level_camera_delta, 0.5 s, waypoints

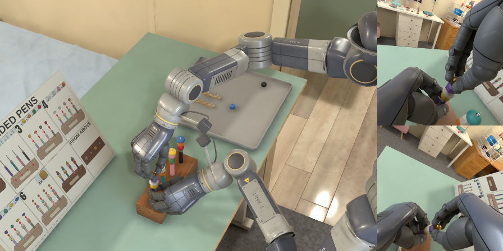R -86 955 813, 0 100 1, -75 1 -66, 5, tips 15 36 124, 24 56 126, 6 57 126, -10 40 65, -21 39 59. L -88 1026 810, -68 57 46, 56 0 83, 5, tips 15 -37 124, 21 -56 125, 3 -58 125, -12 -52 122, -27 -53 109. Base. Camera 1111, 0 70 72, 100 0 0

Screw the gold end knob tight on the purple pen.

R500500498500615500495t500505499i499499499m500497499r500501496l500501497 L500500500500500500495t502483494i499509496m501508497r500499500l500500500 B500500500
